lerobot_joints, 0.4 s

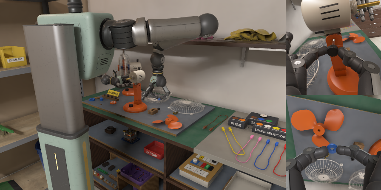R joints 104 63 -122 140 -71 -16 73, 350 -278 949, 8 0 -100, 0 100 0, 12, tips 0 -18 129, 23 91 138, 0 12 130, -23 91 138. L joints 56 30 -84 55 -32 72 104, 559 32 959, -19 -98 2, -95 18 -26, 15, tips 0 16 143, 23 -78 145, 0 -17 146, -23 -78 145. Torso joints 808. Base. Camera -755 -717 1369, 85 42 -31, 43 -90 -2
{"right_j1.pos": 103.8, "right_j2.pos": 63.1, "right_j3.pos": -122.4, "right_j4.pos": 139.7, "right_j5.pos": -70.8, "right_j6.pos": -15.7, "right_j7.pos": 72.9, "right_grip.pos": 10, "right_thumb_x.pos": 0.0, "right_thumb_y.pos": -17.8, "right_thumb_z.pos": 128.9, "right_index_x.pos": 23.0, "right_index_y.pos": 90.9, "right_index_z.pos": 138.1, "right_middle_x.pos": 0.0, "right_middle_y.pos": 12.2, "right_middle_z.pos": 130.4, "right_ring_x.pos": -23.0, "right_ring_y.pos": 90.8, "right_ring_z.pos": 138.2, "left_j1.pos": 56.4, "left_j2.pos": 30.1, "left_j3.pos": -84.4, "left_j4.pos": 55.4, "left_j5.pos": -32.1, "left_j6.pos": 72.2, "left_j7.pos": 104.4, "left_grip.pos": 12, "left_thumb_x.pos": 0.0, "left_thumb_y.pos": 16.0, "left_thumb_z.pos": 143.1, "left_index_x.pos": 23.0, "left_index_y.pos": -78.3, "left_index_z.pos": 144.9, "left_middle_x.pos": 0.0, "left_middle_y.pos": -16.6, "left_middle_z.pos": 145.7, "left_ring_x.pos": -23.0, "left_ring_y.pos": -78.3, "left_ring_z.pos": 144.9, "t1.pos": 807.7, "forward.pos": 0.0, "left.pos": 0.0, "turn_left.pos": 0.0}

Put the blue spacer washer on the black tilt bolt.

{"right_j1.pos": 103.8, "right_j2.pos": 63.2, "right_j3.pos": -122.4, "right_j4.pos": 139.7, "right_j5.pos": -70.8, "right_j6.pos": -15.7, "right_j7.pos": 72.8, "right_grip.pos": 0, "right_thumb_x.pos": 0.0, "right_thumb_y.pos": -15.4, "right_thumb_z.pos": 127.6, "right_index_x.pos": 23.0, "right_index_y.pos": 90.8, "right_index_z.pos": 138.2, "right_middle_x.pos": 0.0, "right_middle_y.pos": 9.5, "right_middle_z.pos": 128.8, "right_ring_x.pos": -23.0, "right_ring_y.pos": 90.8, "right_ring_z.pos": 138.3, "left_j1.pos": 56.2, "left_j2.pos": 30.0, "left_j3.pos": -84.1, "left_j4.pos": 55.8, "left_j5.pos": -32.1, "left_j6.pos": 71.7, "left_j7.pos": 104.4, "left_grip.pos": 0, "left_thumb_x.pos": 0.0, "left_thumb_y.pos": -3.4, "left_thumb_z.pos": 134.5, "left_index_x.pos": 23.0, "left_index_y.pos": -79.0, "left_index_z.pos": 145.0, "left_middle_x.pos": 0.0, "left_middle_y.pos": 15.0, "left_middle_z.pos": 128.8, "left_ring_x.pos": -23.0, "left_ring_y.pos": -79.0, "left_ring_z.pos": 145.0, "t1.pos": 807.7, "forward.pos": 0.0, "left.pos": -0.1, "turn_left.pos": 0.0}
